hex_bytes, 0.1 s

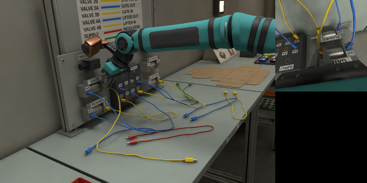R -147 303 1034, -49 80 34, -57 0 -82, 12. Camera 472, -2 31 95, 100 7 0

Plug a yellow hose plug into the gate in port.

8018007FF800800800FFE
